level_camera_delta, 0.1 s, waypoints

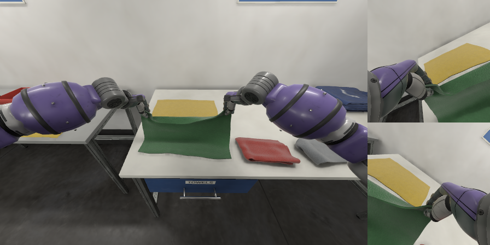R 198 327 458, 0 99 15, 0 -15 99, 0, tips 17 43 123, 21 56 125, 4 54 124, -12 50 122. L -172 338 459, 17 97 15, 2 14 -99, 1, tips 14 -39 124, 21 -54 126, 4 -55 125, -12 -48 120. Base. Head 0 40. Camera 1287, 0 65 76, 100 0 0

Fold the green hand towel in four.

R501516521501500500500t501522489i499483493m501494497 L500516521500500500499t503480492i499511495m500505498r500500501 B500499500 E502500
